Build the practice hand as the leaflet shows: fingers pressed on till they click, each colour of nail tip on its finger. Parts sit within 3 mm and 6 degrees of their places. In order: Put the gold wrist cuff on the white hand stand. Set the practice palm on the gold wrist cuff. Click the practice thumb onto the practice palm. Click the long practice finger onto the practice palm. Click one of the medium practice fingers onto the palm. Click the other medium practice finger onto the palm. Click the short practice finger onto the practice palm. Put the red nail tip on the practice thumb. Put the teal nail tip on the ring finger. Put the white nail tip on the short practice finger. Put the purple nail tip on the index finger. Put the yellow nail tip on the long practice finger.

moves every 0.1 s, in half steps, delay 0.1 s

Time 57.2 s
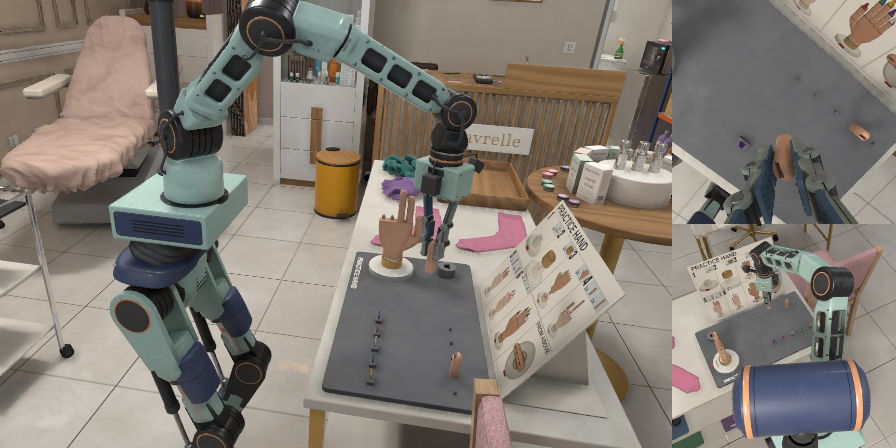C525 R556614480501600499568499427017e475509475

R479456613502544501500
R479458613502546501500
R481458610502544501500
R480458612500542500500
R479458613500540500500
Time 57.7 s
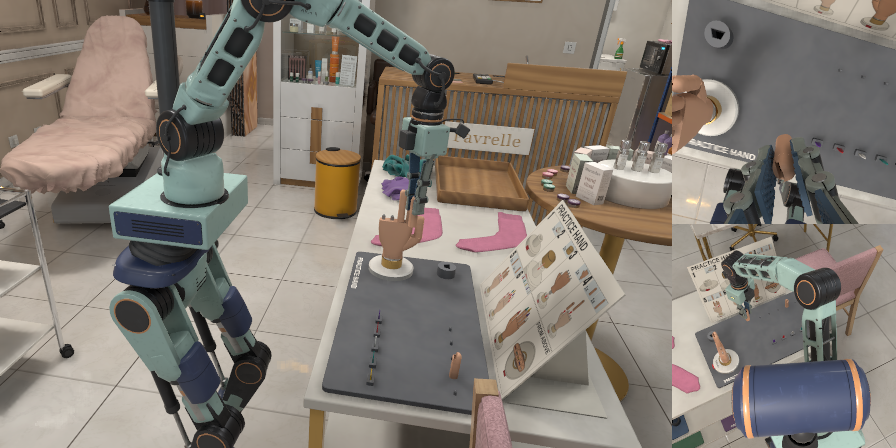C525 R550601514501600499529499404017e470496496

R479462613502538501500e493484547
R480470612502536501500e499490541
R481502603500534500500e510498538
R483538588500530500500
R491570550502524501500
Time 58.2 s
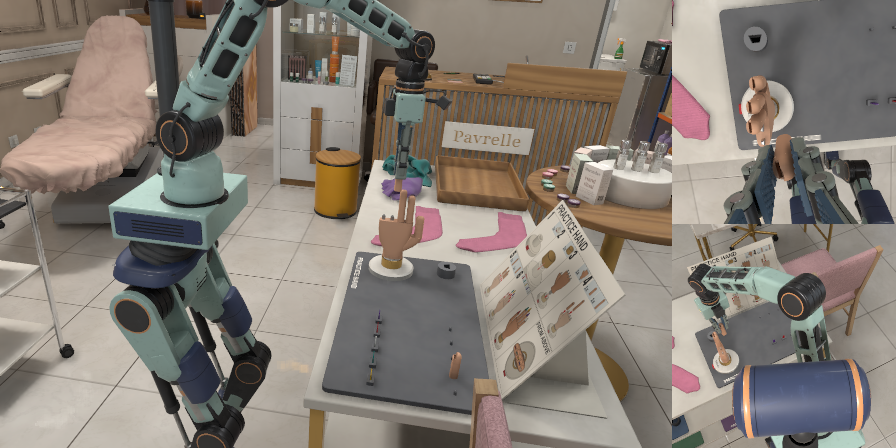C525 R544596543501600499495499400017e472495508

R498584515503518499500
R500572500501512498500
R501546498
R500520500
hold
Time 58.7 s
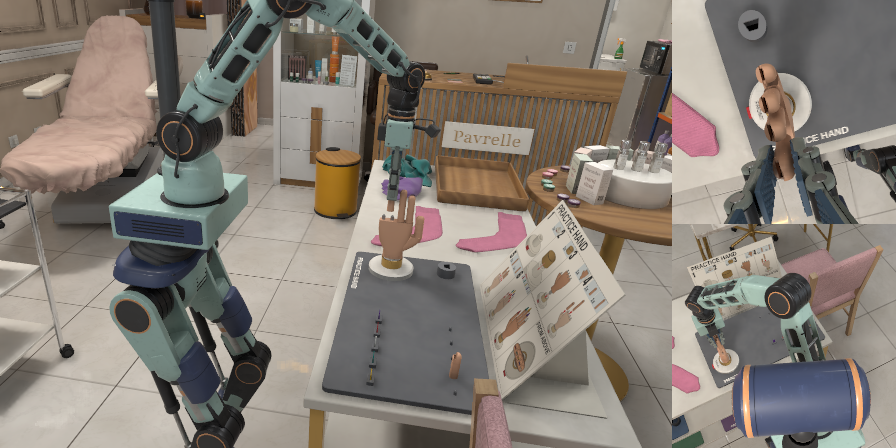C525 R544612548500600499483499401017e478498509

hold
hold
R501500498
R504502498503502499500
R508504498
R508506498
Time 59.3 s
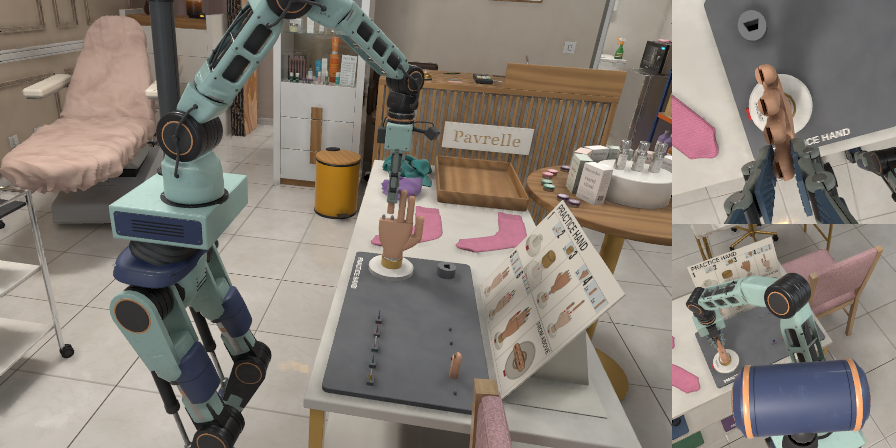C525 R544613547501600500482500402017e478499508

R507508500
R503510499
R501510498
R500510500
R500510500
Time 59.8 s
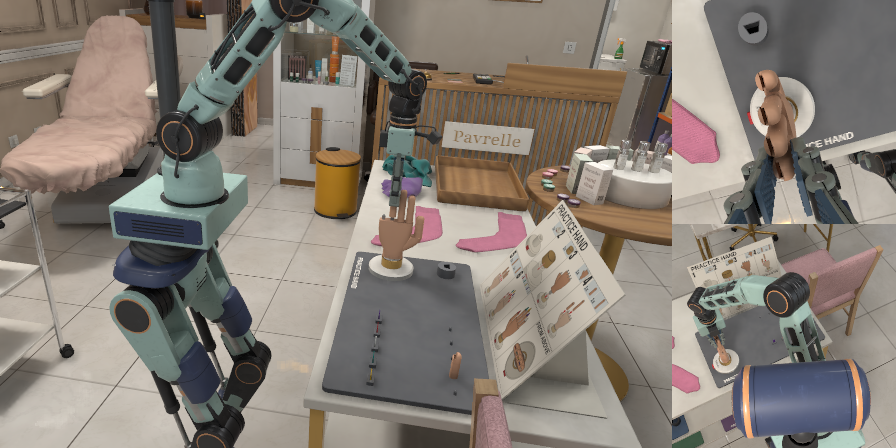C525 R545615547501600500482500402017e480500508

R500510500
R500510500
R500510500
R500510500
R500514500
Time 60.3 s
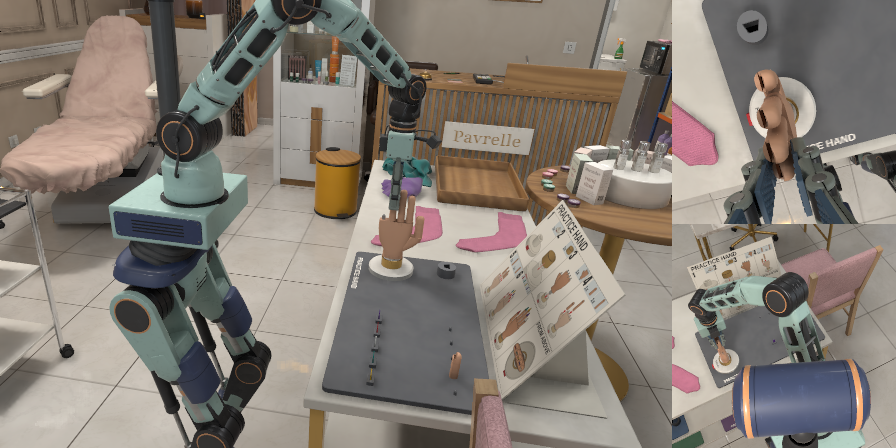C525 R545617547501600500483501402017e481501509

R500518500
R502502501
R501500498
hold
R500500500
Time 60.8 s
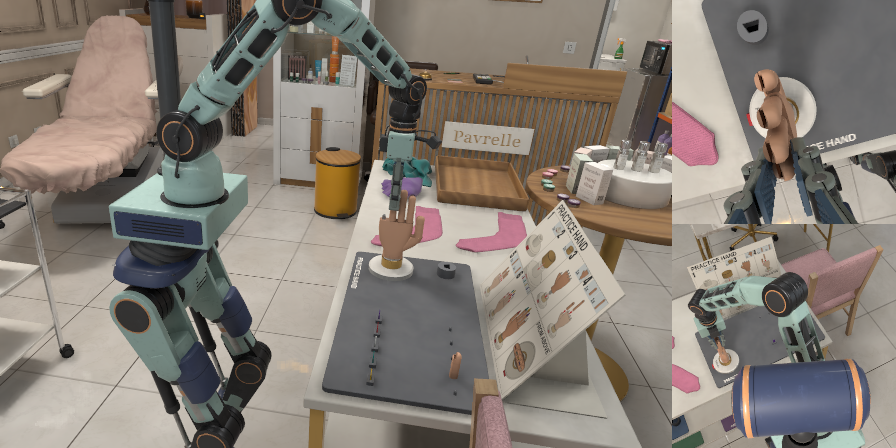C525 R545618547501600500482500402017e481501509

R500500500500500500500
hold
R500500500500500500515
hold
hold
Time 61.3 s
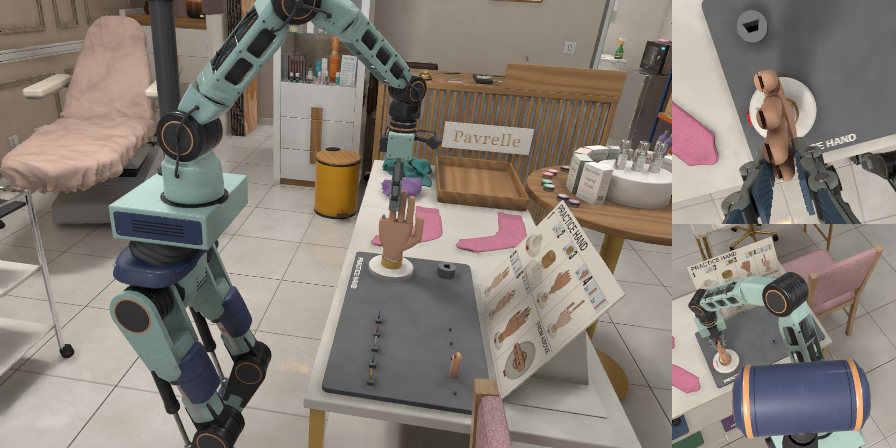C525 R545618547501600501482501402030e481501508

hold
hold
hold
R500480500
R500454500
R501424498500494500500
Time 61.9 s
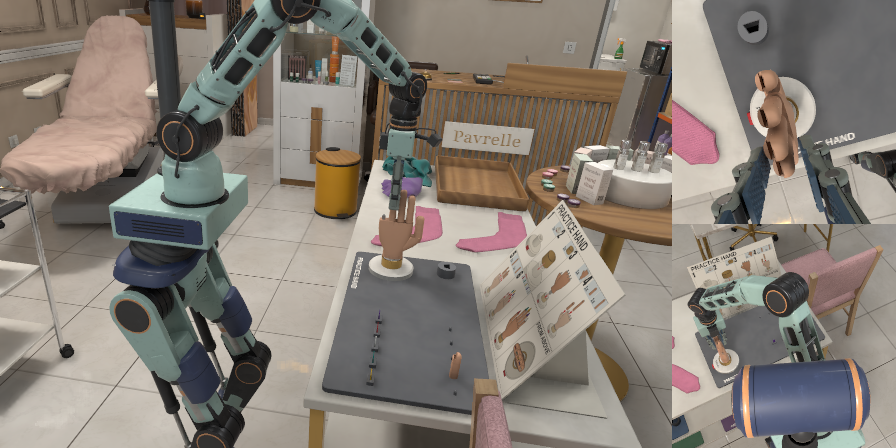C525 R545613547501600501482501402032e479499509

R503406488500488500503
R509418454500478500500
R517448421502468501500
R524492398501460503500
R524530389499458502500e514520441
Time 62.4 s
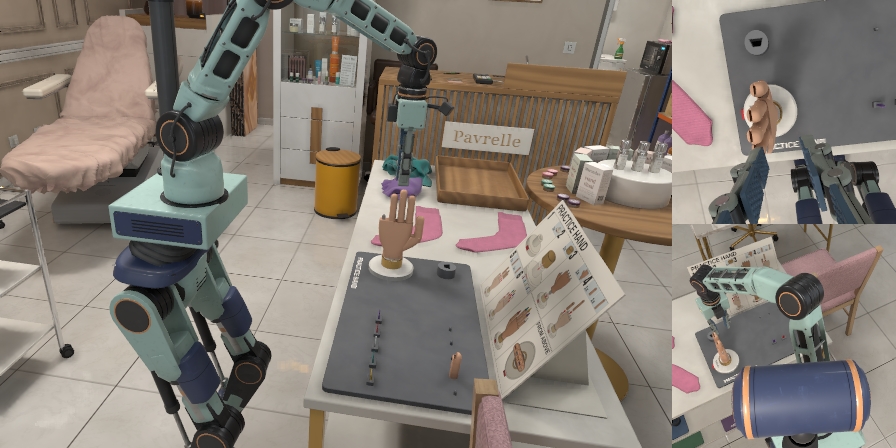C525 R548596535501600501502501400035e471495505

R524550386499454502500
R524552389500450500500
R523552390500446500500
R523550390498446499500
R523550390498446499500
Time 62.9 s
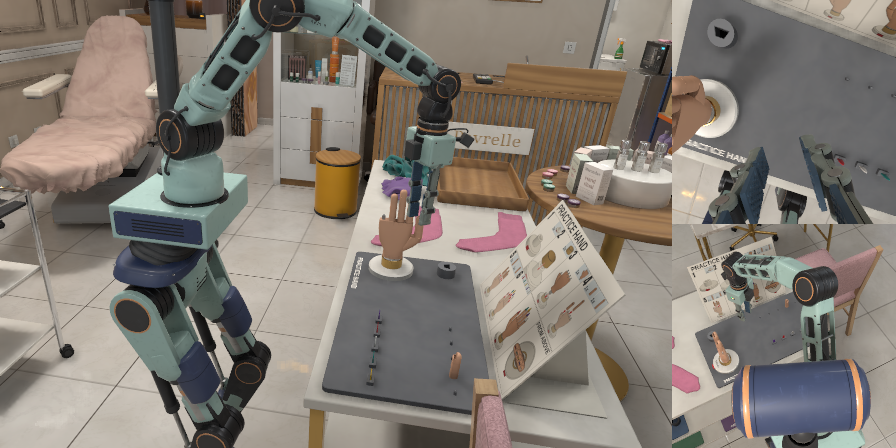C525 R554609505499600501547501412035e476502488

R523550390498444499500e514550434
R525550387498444499500e512556433
R523548390499448497500e510556441
R522550389499450497500e510560443
R524552389498452499500e511566446
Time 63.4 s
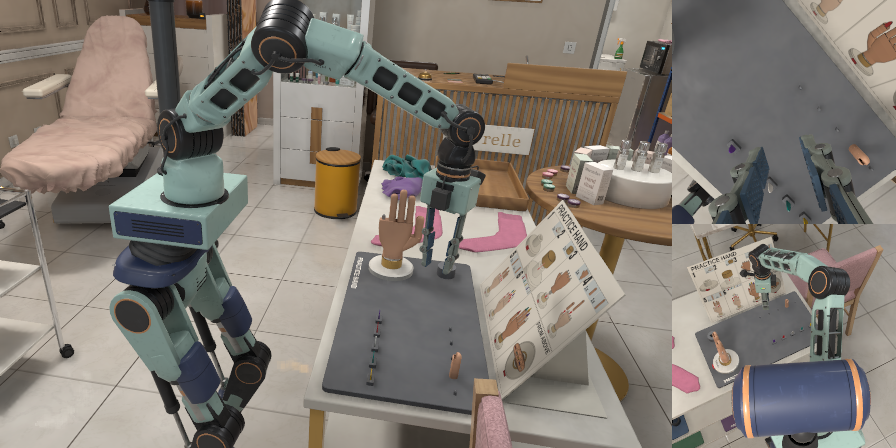C525 R561624472499600500586501449035e480520468

R526550390497456498500
R524550393498460496500
R521552406499466497500
R517554421498474499500
R511546458498486499500
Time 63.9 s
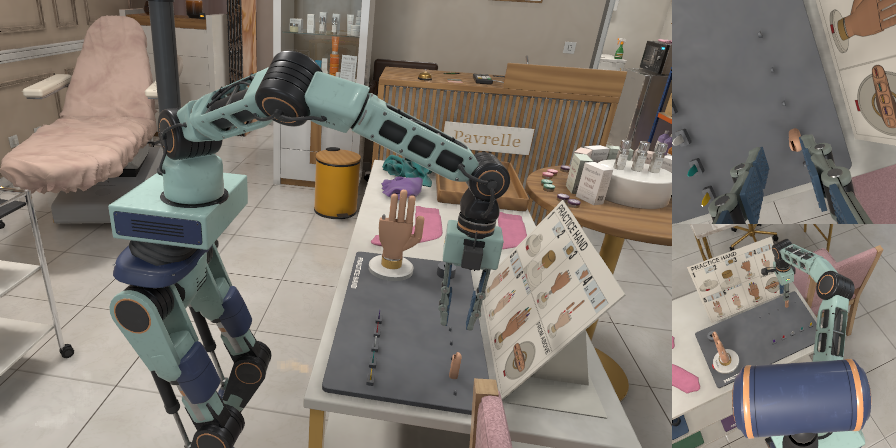C525 R566639445499600500598500481035e485539458

R504536489497494498500
R502520501
hold
hold
hold
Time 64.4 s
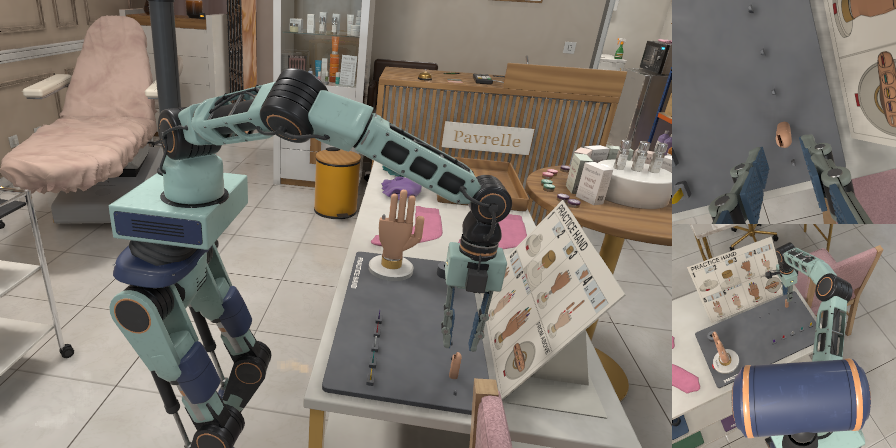C525 R567644443500600498599499484035e486542457

hold
hold
R501518503
R500536504
R500552504
R500556500
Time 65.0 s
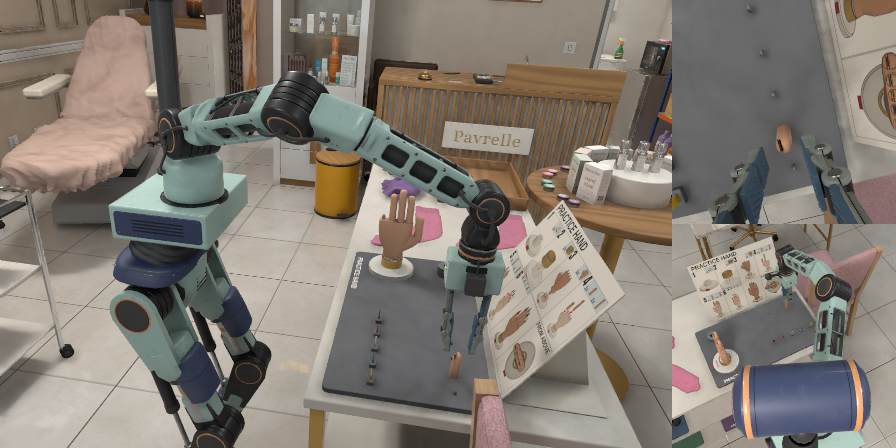C525 R567647444500600498599499484035e487544457

R500548500501500498500
R500536500
R498518499
R500506500
hold
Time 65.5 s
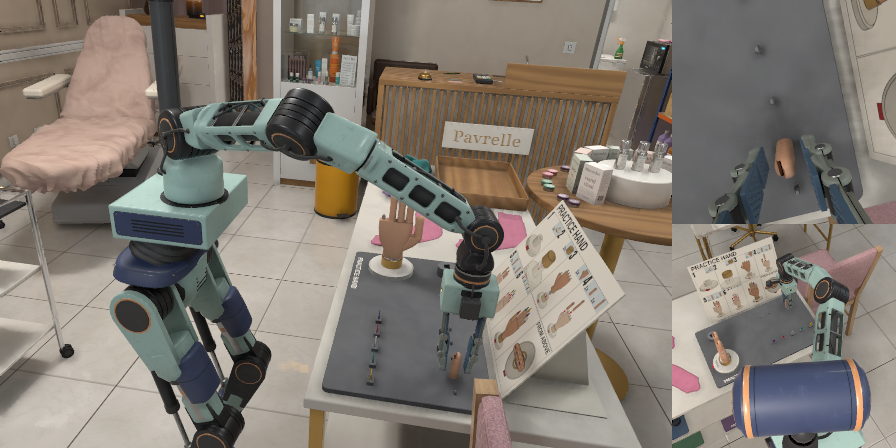C525 R567658444501600499599499484035e488550456

R500500500500500500465
R500500500
hold
hold
hold
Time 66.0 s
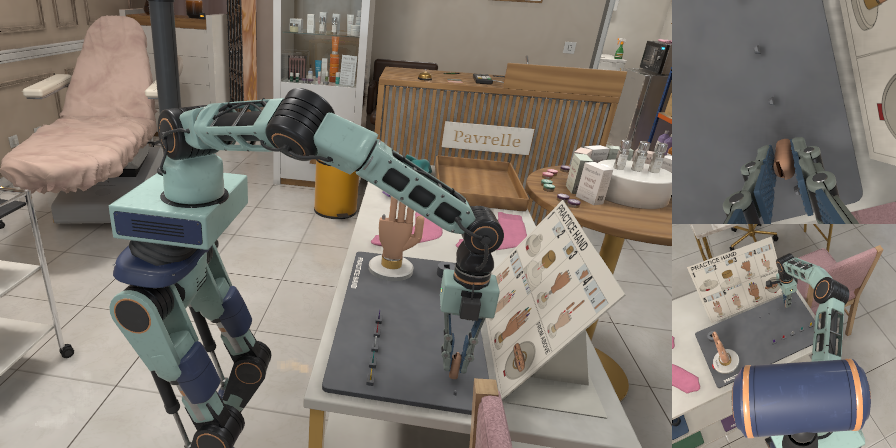C525 R567658444501600499599499484016e488550456

hold
hold
hold
R500482500
R499464502e492482498
R493448519500506500500e488466500
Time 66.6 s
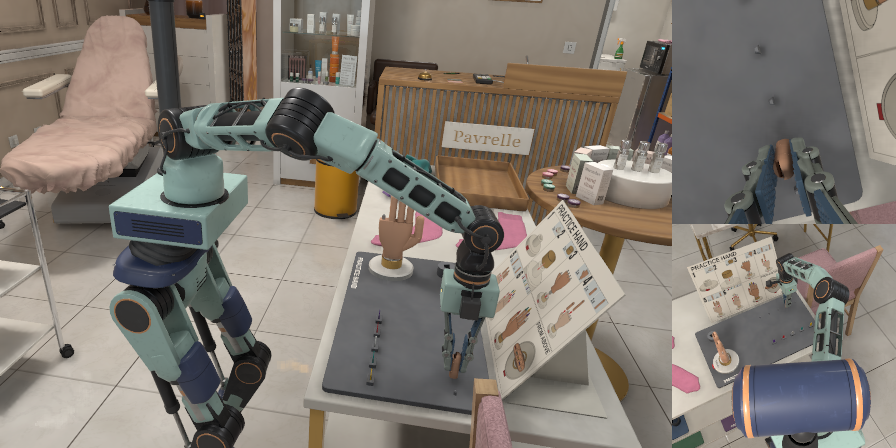C525 R567655444501600499599499484016e487547456

R488442544500514500500
R480438572499524502500
R474440594501530503500
R471442604501534503500
R470444601503538502500
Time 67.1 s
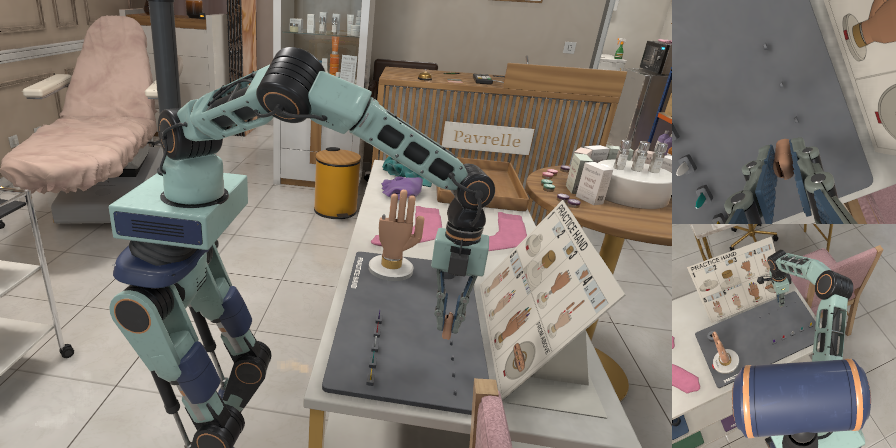C525 R563641458501600498595498468016e484532461

R470444601503542502500e484436542
R471442604503544502500e486438547
R473442605501546503500e485438556
R473442605502548501500e485442561
R473442605502550501500e482446561
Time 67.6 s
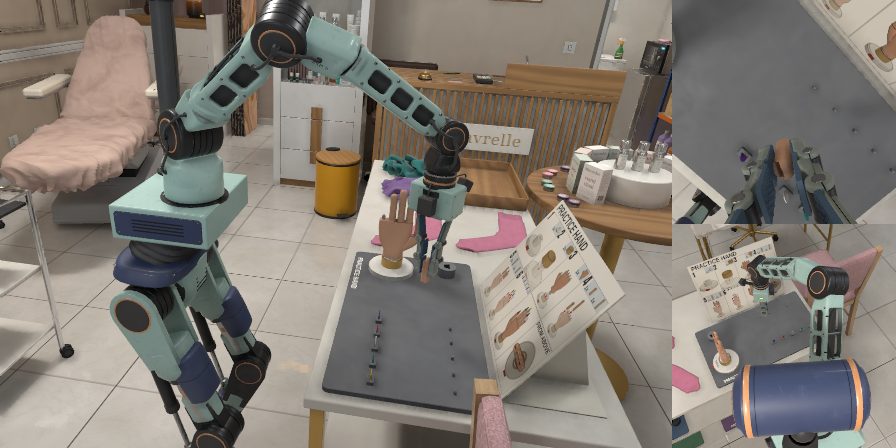C525 R555626486501600499575499434016e479513474

R471442604502550501500e480450560
R472442602502548501500
R473442605502548501500
R473442605502548501500
R473442605502546501500
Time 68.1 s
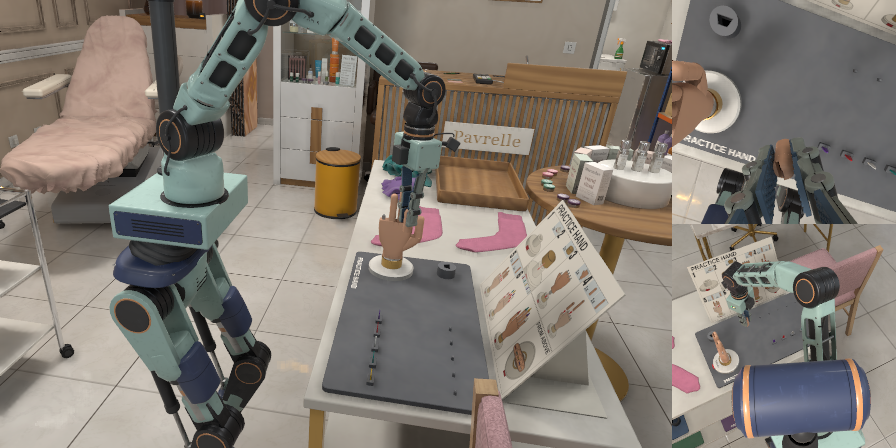C525 R547609517501600499534499406016e471497495

R471446604502544501500
R472456602502540501500
R472488598502536501500
R477526586500534500500
R488564551500528500500e535518516
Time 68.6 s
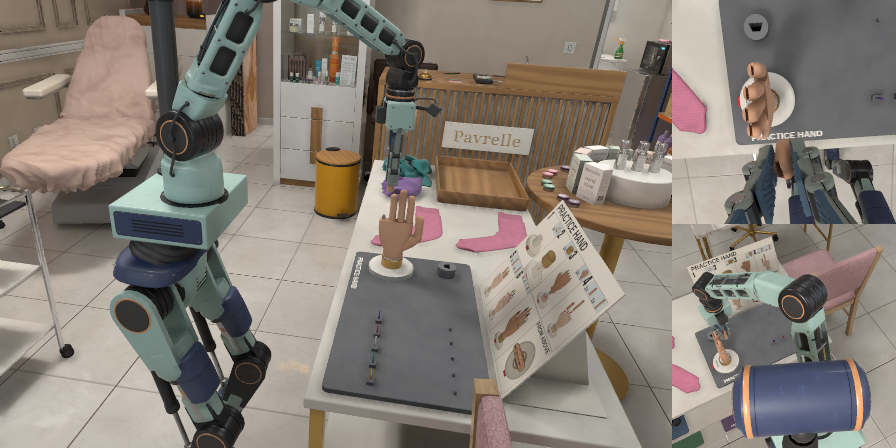C525 R540599542501600500500500400016e467492507

R497582517500522500500
R501570498503514499500
R501544498
R498520499
R498506499500500500500
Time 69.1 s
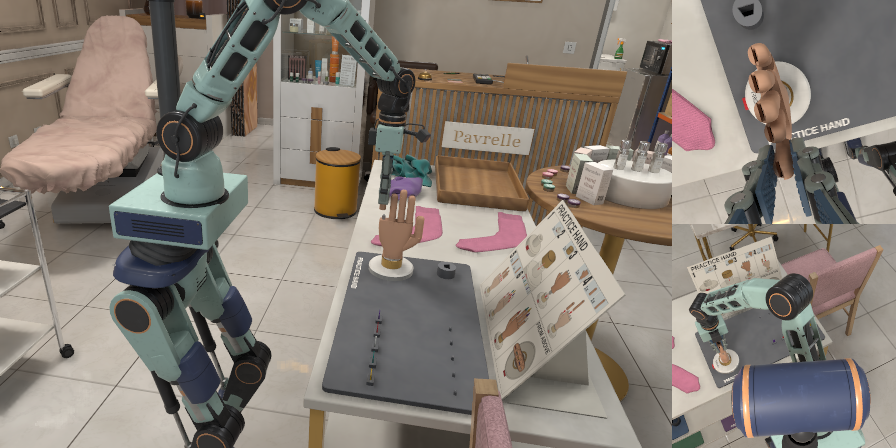C525 R538615548501600500483500402016e476497509

hold
hold
hold
R504502500
R507506500
R508508498
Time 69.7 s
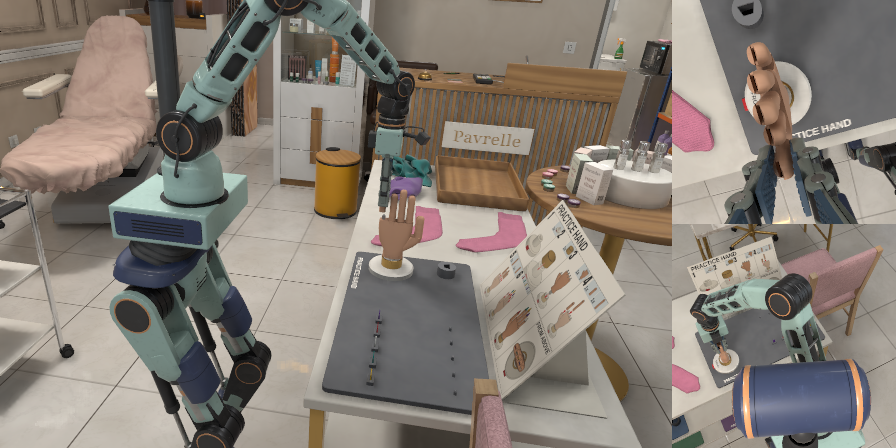C525 R539617548501600500483500402016e477498509

R508508498503500499500
R505508499
R503508499
R500510500
R500510500
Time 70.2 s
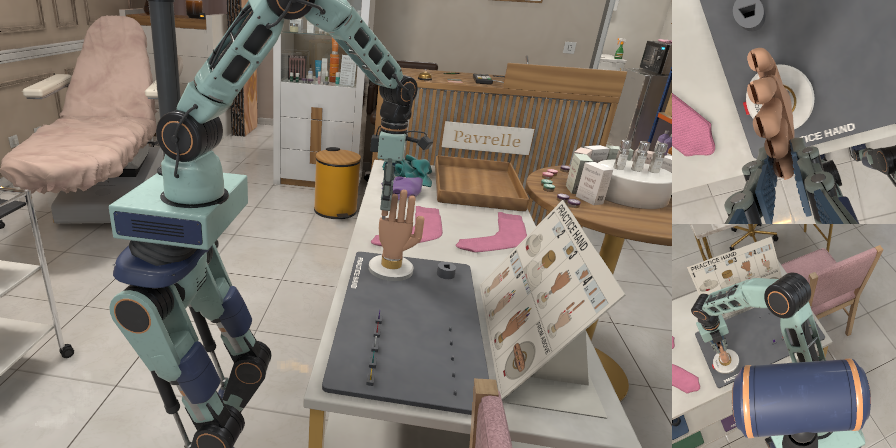C525 R540619548501600501483501402016e478499509

R500512500
R500510500
R500510500
R500510500
R500512500
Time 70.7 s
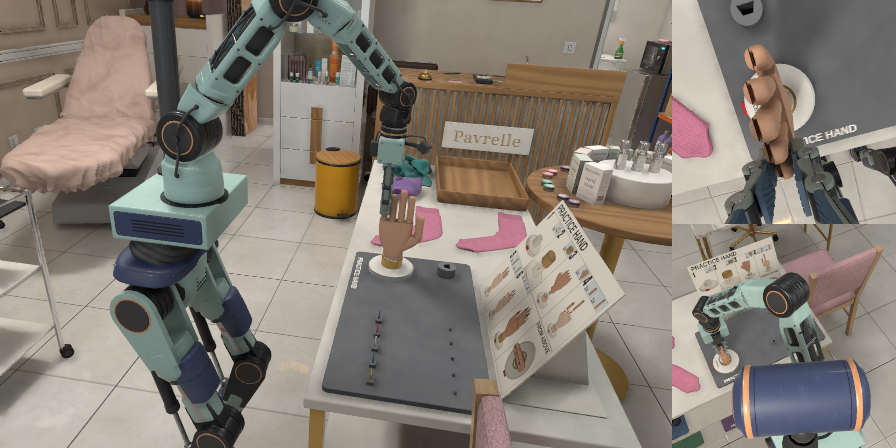C525 R540621548501600501483501402016e480500509

R503516499
R502502501
hold
hold
hold
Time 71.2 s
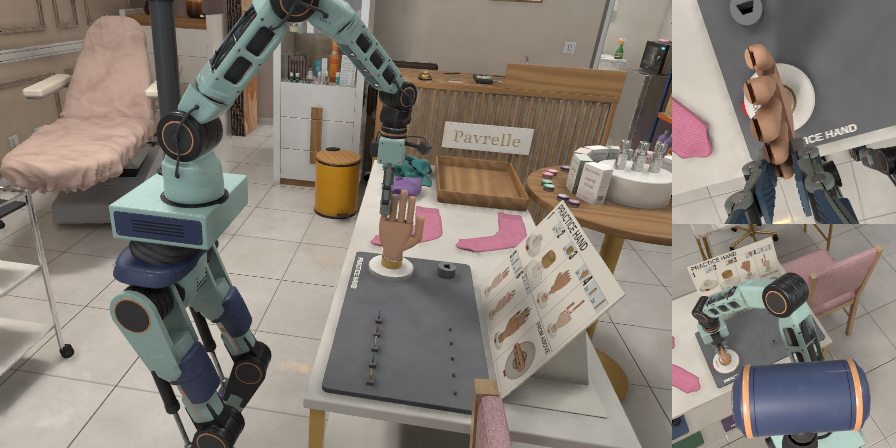C525 R540621548500600501483501402016e480500509

hold
hold
R501500498500500500515
hold
hold
hold
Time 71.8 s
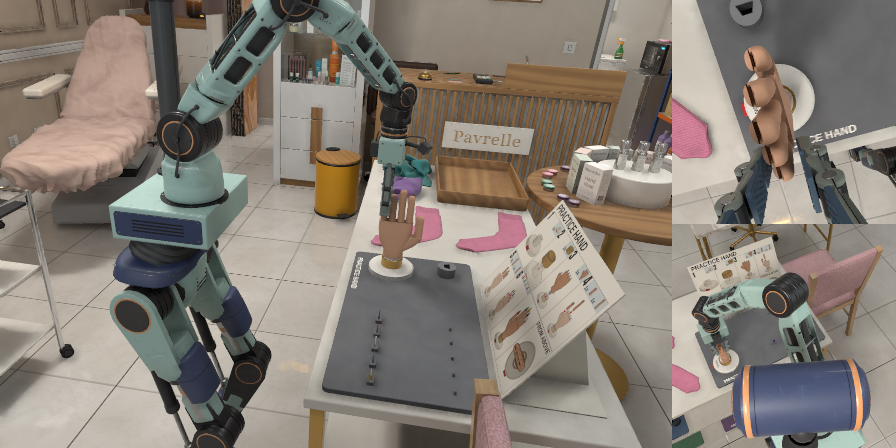C525 R540621548500600501482501402031e480500509

hold
hold
R500480500
R500456500500498500500
R500426500500492500500
R499412490500486500488
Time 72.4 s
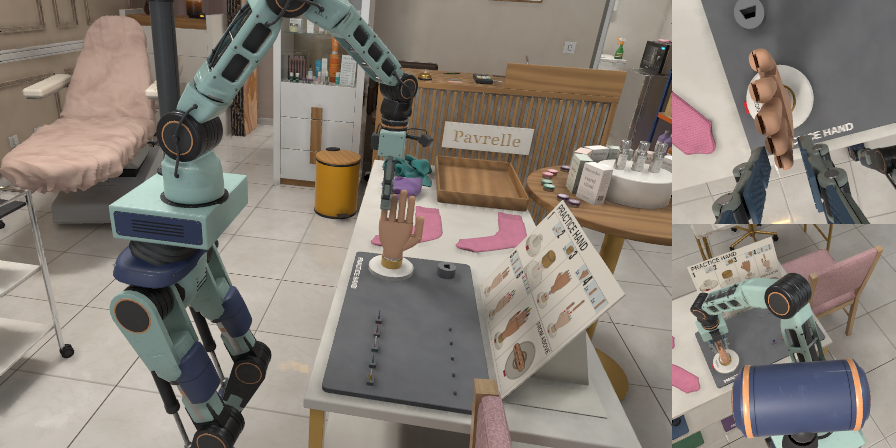C525 R540615548501600501484501401031e477498509

R495426457500472500500
R490462422499456502500
R489512401499446502500
R490550396499440502500e498510441
R488568400499436502500
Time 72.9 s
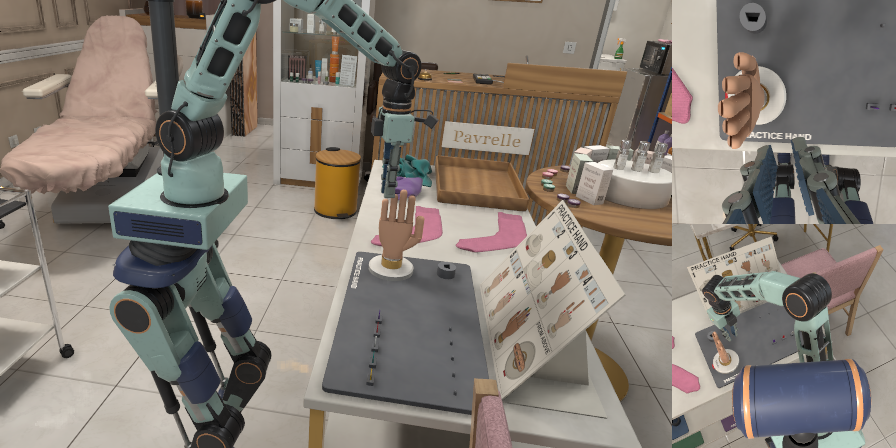C525 R538606531501600500520500402019e467492503

R488570400499432502500
R488570400500430500500
R488570400500430500500
R488568400498430499500
R489568401498434499500
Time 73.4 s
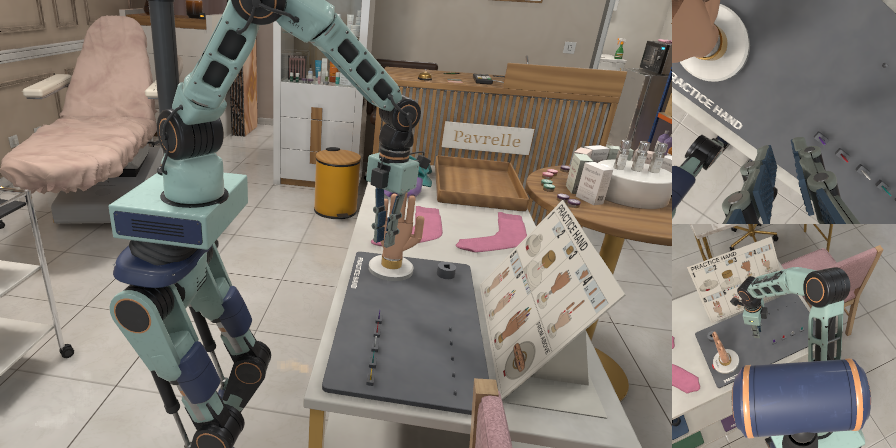C525 R535625504499600500574501433019e469500485

R489568401498438499500e500546426
R489568401498444499500e498550429
R490568415498456499500e500546442
R493564433498466499500e504544454
R496552463498480499500e509532473
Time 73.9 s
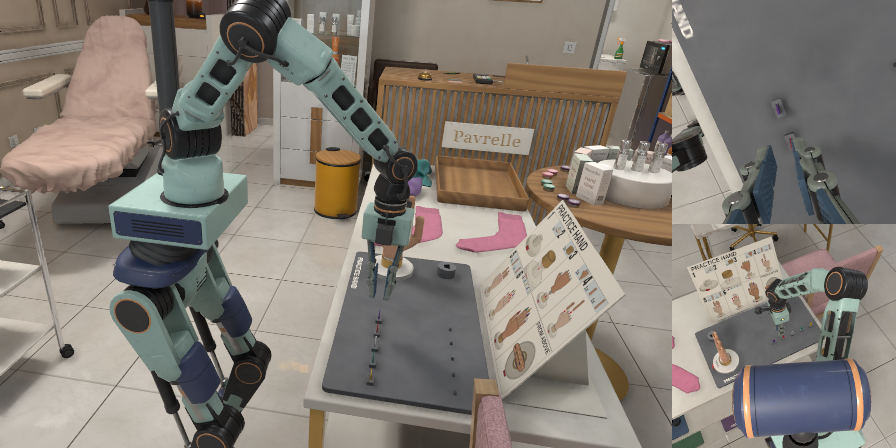C525 R532643479500600499597500478019e469512466

R498538487498492499500
R500520500
R502506501498500499500
R500500500
hold
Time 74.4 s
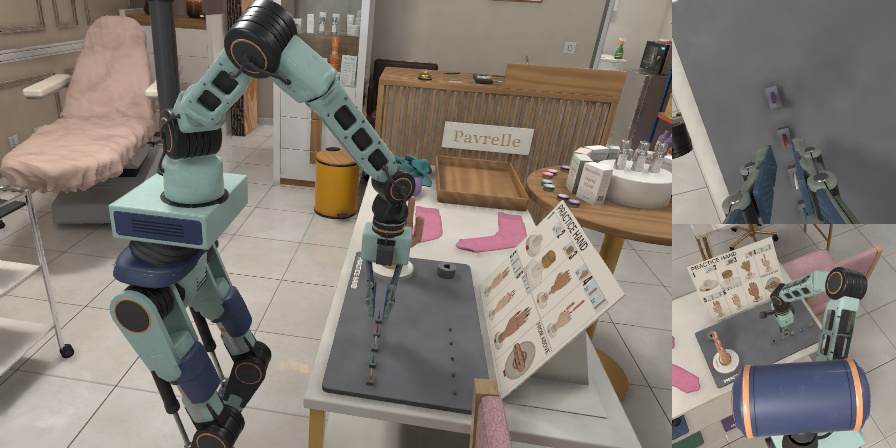C525 R532650475500600498599500484019e472518462

R499502502
R501516503
R502532504501500498500
R502536504
R501528503
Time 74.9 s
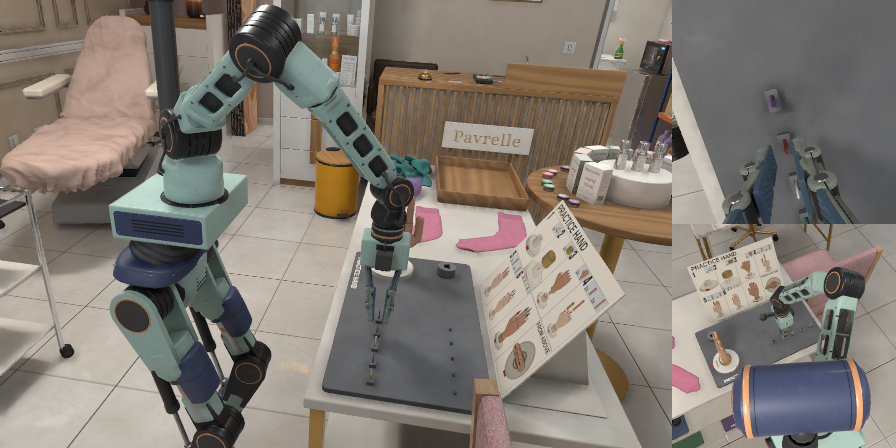C525 R532656476501600499599499484019e475520462

R500516500
hold
hold
R500498500500500500481
hold
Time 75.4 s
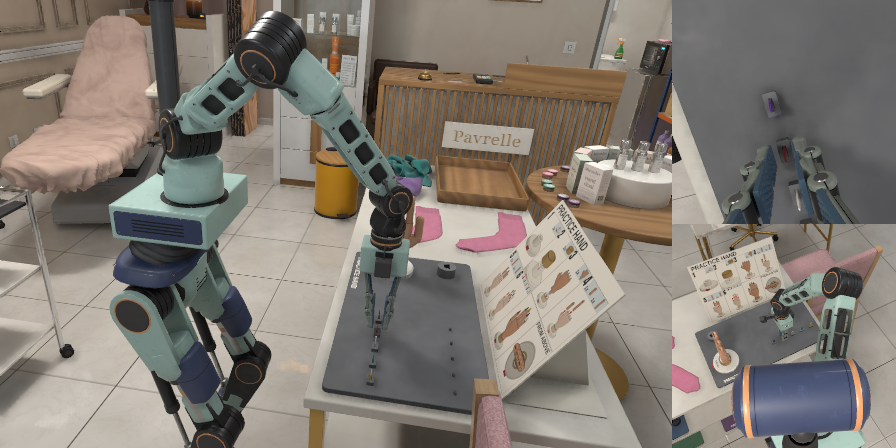C525 R532658476501600499599499484019e476522462

R500500500
hold
hold
hold
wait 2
R500484500500502500500
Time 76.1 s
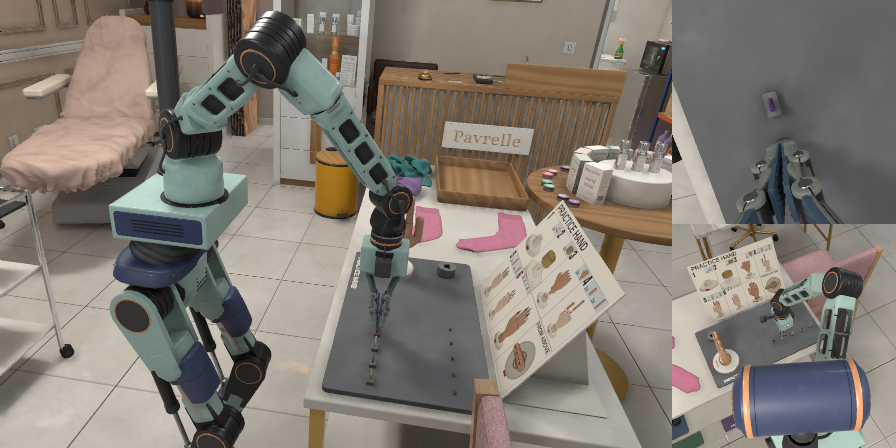C525 R532658476501600499599499484001e476522462

R502468504500504500500
R509454520500512500500
R519448539500522500500
R532442563501534503500
R541440580501544503500e521476550
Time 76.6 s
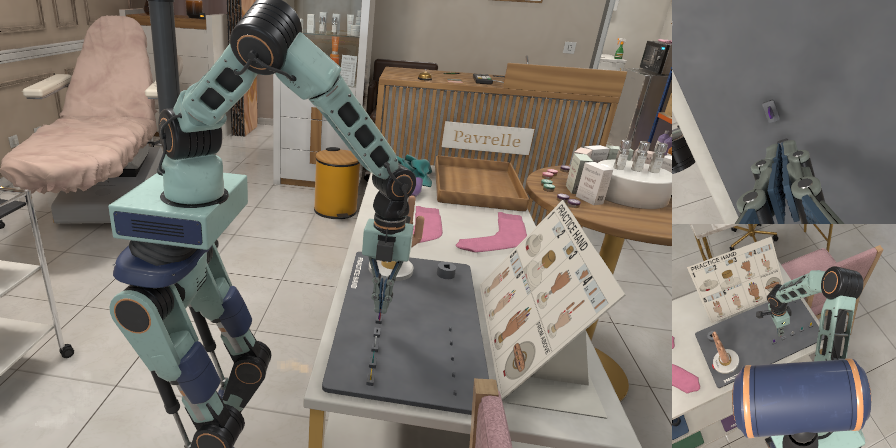C525 R534648480501600499597498475001e474516466

R546440588500552500500e523476555
R546440590500558500500
R546438590502564501500
R546440588502566501500
R546440588500566500500
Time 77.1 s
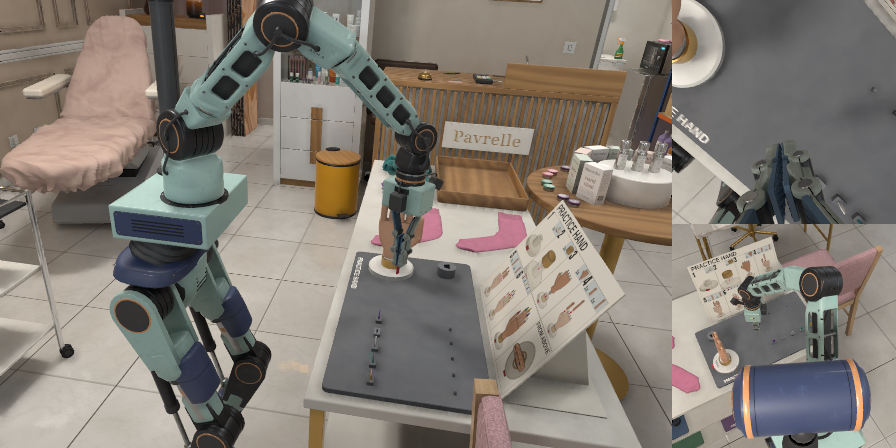C525 R546632503500600499573499431001e480509482

R546440588500566500500
R545440589501566498500
R546440588501564498500
R546440588500558500500e523504555
R544446587500552500500e526512550
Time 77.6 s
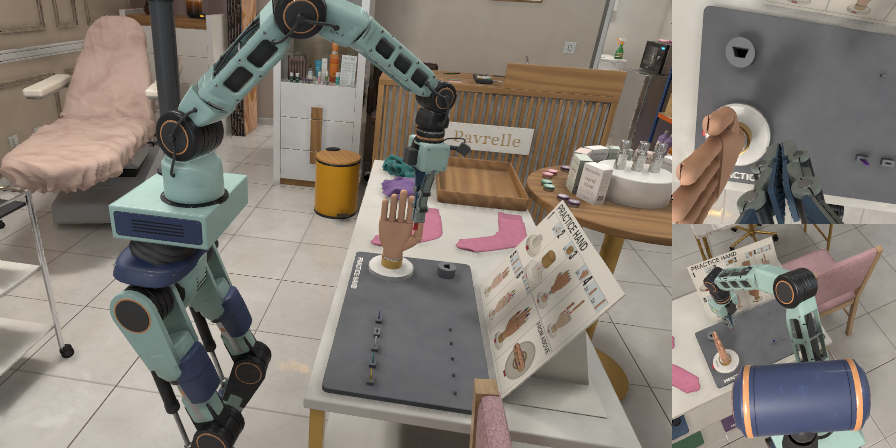C525 R558615527500600500520500402001e485506500

R537478571500542500500
R528510554501532498500
R516530528501520498500
R507530509501510498500
R500518500
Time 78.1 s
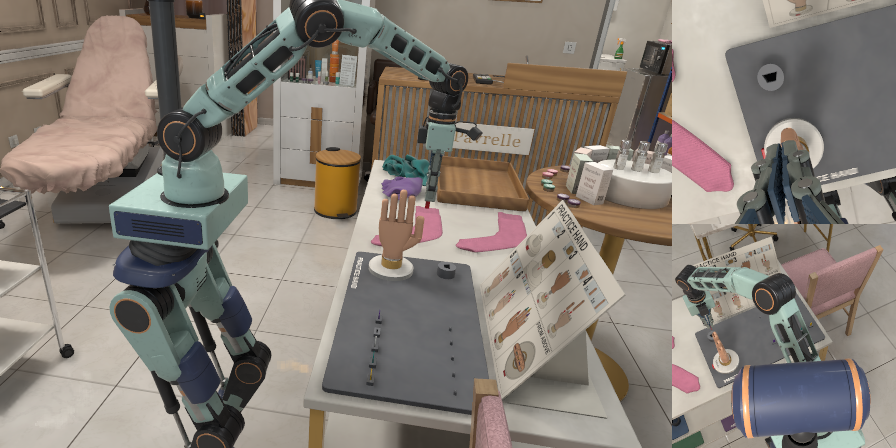C525 R567612544500600500484500401001e492511510

hold
hold
R498500499
R496502500
R493502500498502499500
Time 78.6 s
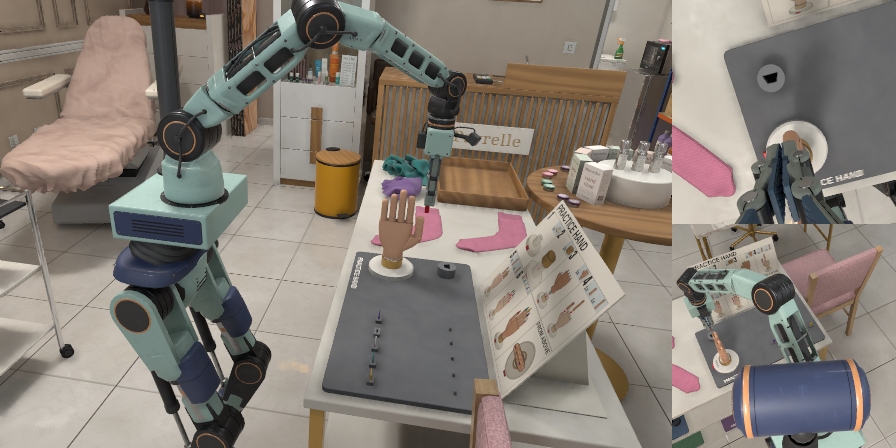C525 R567614544500600500483500401001e492511510

R490502501
R488502500
R491504499
R493504500
R493508500
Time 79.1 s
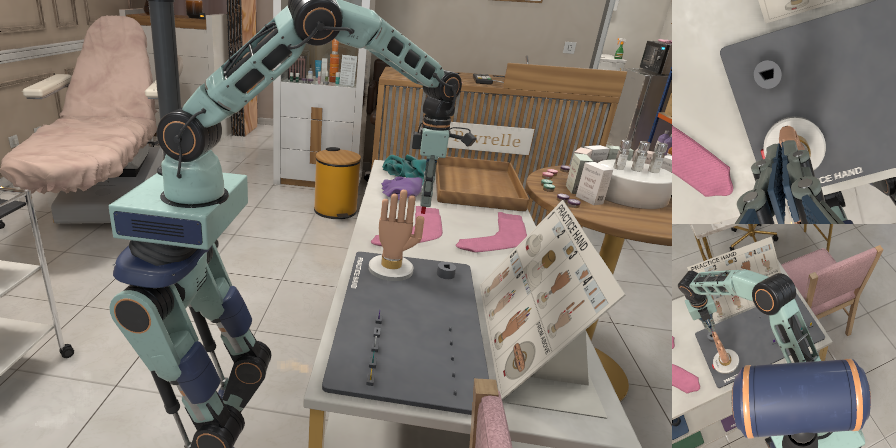C525 R564615544501600499482500402001e491509510

R496508500
R498510499
R500510500
R501510503
R500510500
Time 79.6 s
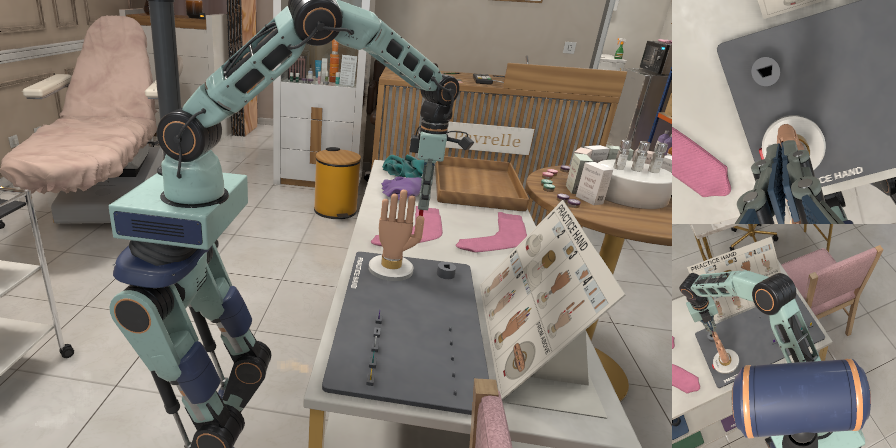C525 R563617544501600499482500402001e491509510

R500512500
R500512500
R499510502
R499510502
R500510500
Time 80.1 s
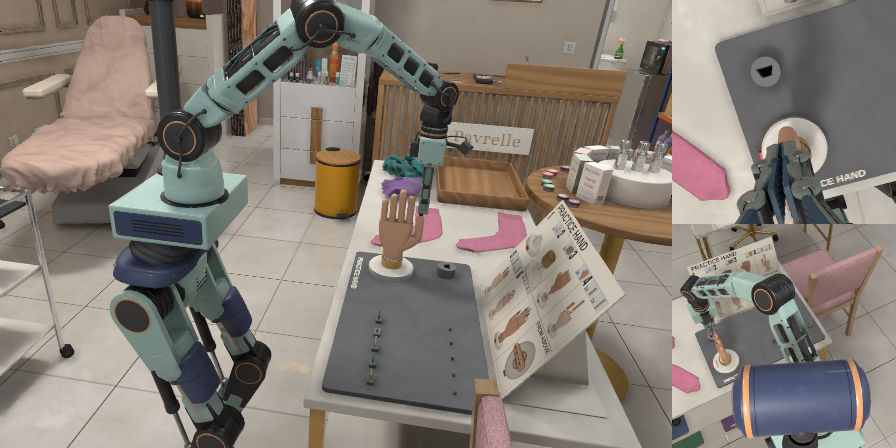C525 R563620545501600500482500402001e492511511

R502510501
R500500500
hold
hold
hold
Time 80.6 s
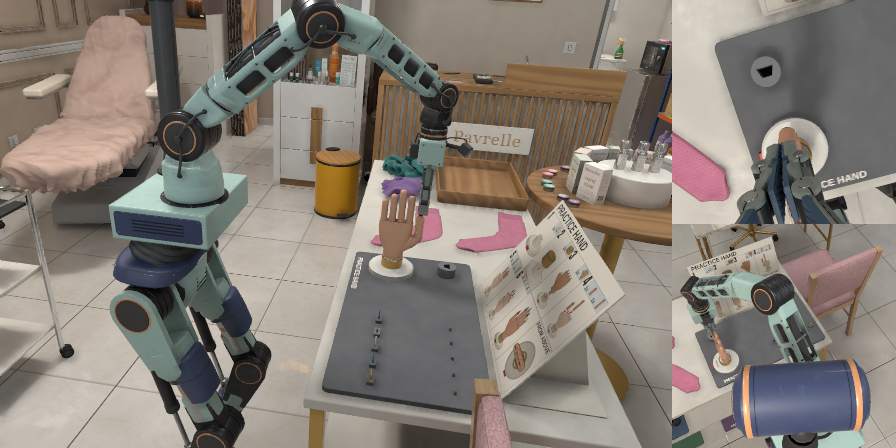C525 R564620545501600500482500402001e492511511

hold
hold
R500500500500500500510
R500500500500500500509
hold
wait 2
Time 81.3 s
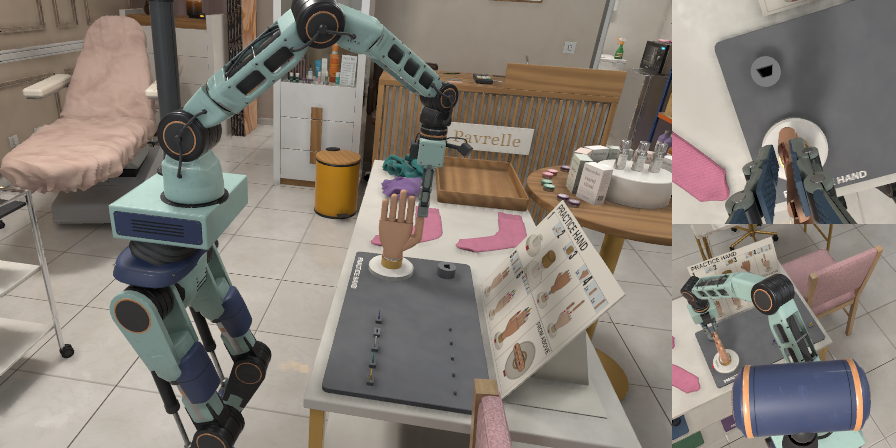C525 R563620545501600500482500402015e492511511

hold
R500482500
R500460500500498500504
R497430493500488500500
R492416482500478500500
R482424452500470500500
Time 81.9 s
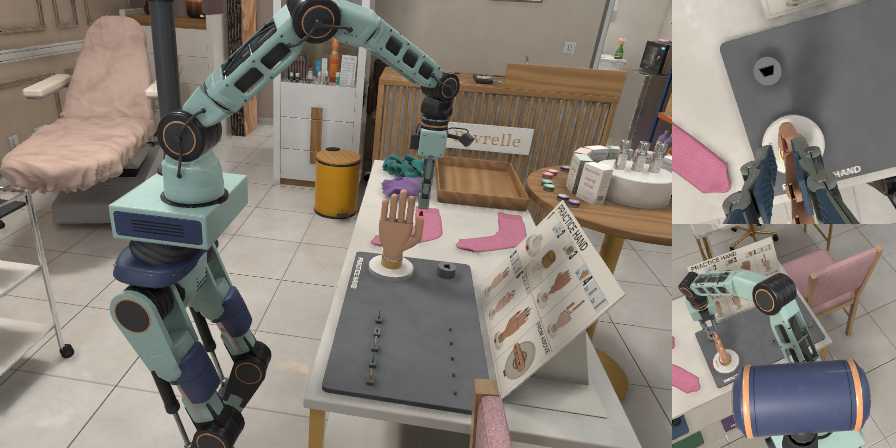C525 R563612544501600500486500401019e489508510

R469450423499466502500
R464492404501460503500
R463528399501456503500e468490441
R464550400499454502500e475498441
R462554400499450502500
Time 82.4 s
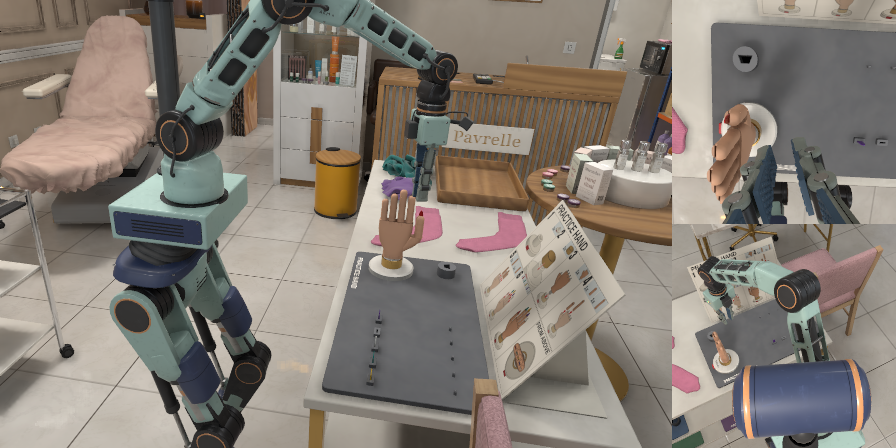C525 R555605521501600499524499403019e477500496

R462554403500448500500
R462556400500446500500
R462556400499446502500
R462554403499448502500
R464554404500450500500e480522437
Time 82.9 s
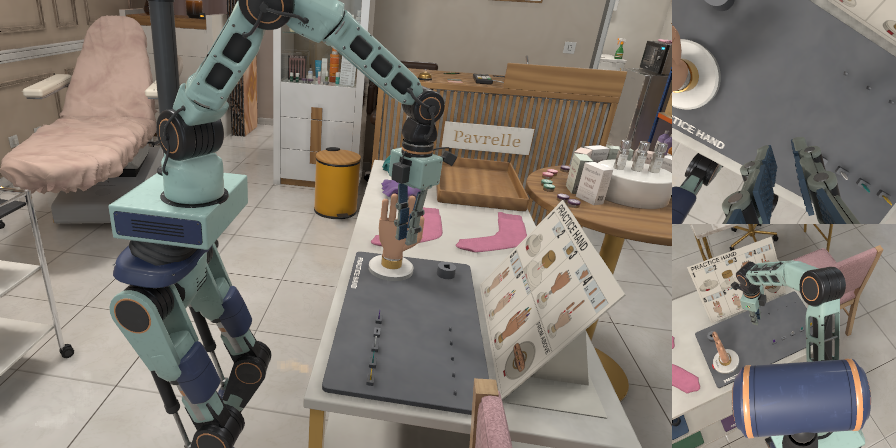C525 R545619497500600499564499423019e472502484

R463554401500450500500e477528433
R465554402498452499500e477530437
R462556403498454499500
R464552404498458499500
R464554404498462499500
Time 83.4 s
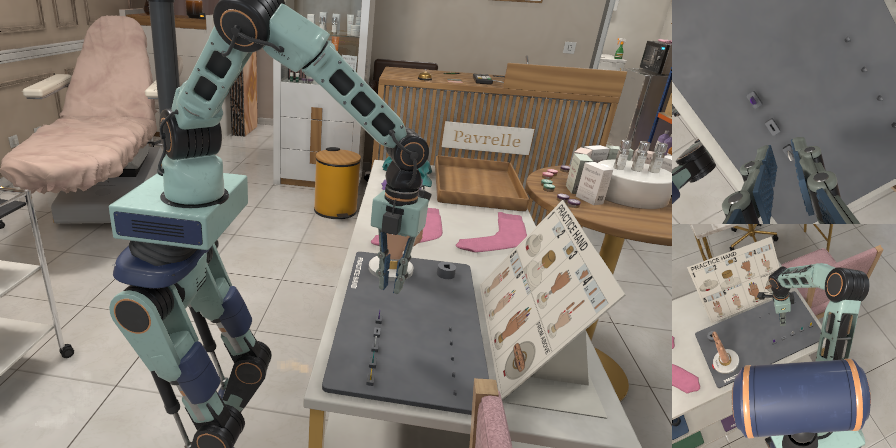C525 R535634471501600499591499459019e466510466

R469556419500470500500
R477554437500478500500
R488546465498488499500
R495536488497494501500
R500518500497498501500
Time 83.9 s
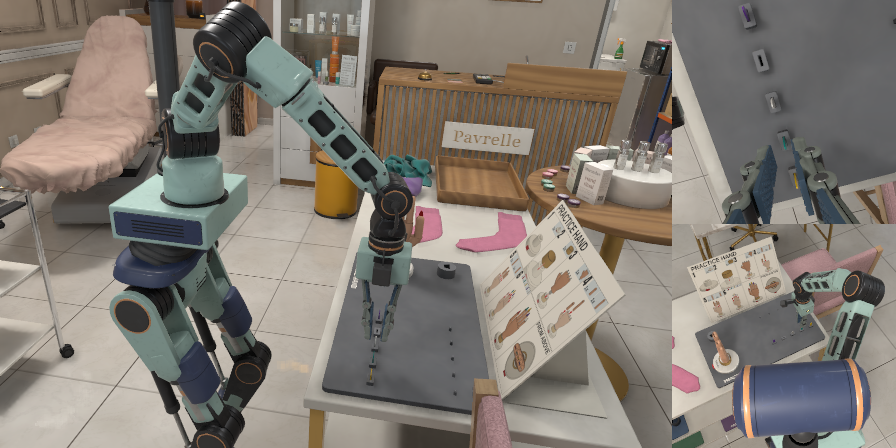C525 R528648452501600500599499483019e462519454

hold
hold
R498516499
R498532499
R498534499
